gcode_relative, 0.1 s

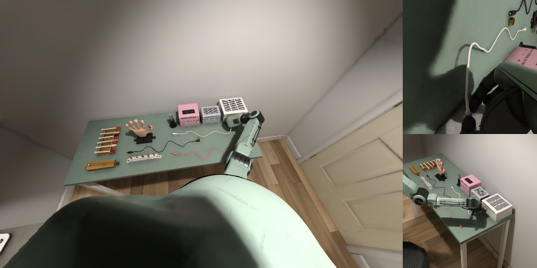R 792 104 45, 75 26 -61, -54 77 -34, 0, tips 23 42 129, 25 68 130, 8 54 75, -14 52 67. Base. Head 25 56. Camera 94 30 834, 50 24 -83, 43 -90 0

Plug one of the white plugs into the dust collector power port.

G91 G1 X1.0 Y0.9 Z-0.3 A0.1 B-0.2 C-0.7 S0.3
